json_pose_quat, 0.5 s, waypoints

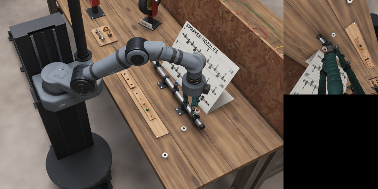R 421 511 171, 2 6 -100, 8 -99 -6, 40. Base. Camera 1163 -137 1426, -56 29 -77, 46 89 0
{"arm": {"position": [0.421, 0.511, 0.171], "rotation": [0.030, -0.999, -0.041, -0.012], "gripper": 0.040}, "base": [0.000, 0.000, 0.000]}

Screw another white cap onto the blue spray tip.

{"arm": {"position": [0.424, 0.487, 0.121], "rotation": [0.025, -0.903, -0.428, -0.016]}, "base": [-0.001, 0.000, 0.000]}
